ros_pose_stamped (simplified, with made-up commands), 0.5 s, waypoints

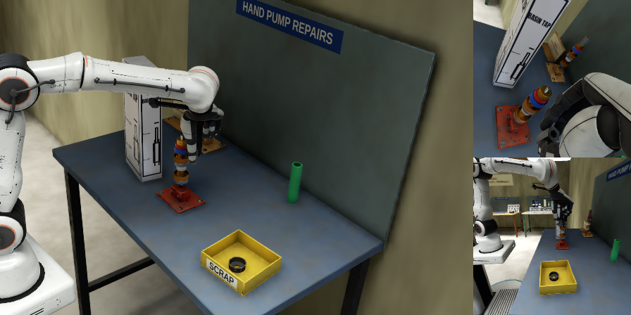R 591 -82 224, 1 -1 -100, 71 70 0, 15, tips 22 48 176, 34 82 177, 8 86 177, -14 60 80, -31 60 72. Camera -286 -1073 981, 63 59 -50, 71 -70 7
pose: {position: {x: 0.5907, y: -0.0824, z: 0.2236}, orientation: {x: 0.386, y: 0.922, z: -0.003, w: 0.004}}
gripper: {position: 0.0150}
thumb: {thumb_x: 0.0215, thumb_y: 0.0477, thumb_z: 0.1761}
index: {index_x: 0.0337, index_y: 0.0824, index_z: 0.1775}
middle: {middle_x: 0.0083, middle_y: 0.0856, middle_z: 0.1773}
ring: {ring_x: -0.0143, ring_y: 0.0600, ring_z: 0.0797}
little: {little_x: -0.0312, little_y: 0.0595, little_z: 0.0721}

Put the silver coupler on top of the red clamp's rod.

pose: {position: {x: 0.6156, y: -0.0149, z: 0.2785}, orientation: {x: 0.220, y: 0.976, z: -0.001, w: -0.001}}
gripper: {position: 0.0004}
thumb: {thumb_x: 0.0231, thumb_y: 0.0640, thumb_z: 0.1711}
index: {index_x: 0.0323, index_y: 0.0751, index_z: 0.1749}
middle: {middle_x: 0.0080, middle_y: 0.0779, middle_z: 0.1743}
ring: {ring_x: -0.0146, ring_y: 0.0604, ring_z: 0.0795}
little: {little_x: -0.0305, little_y: 0.0590, little_z: 0.0727}
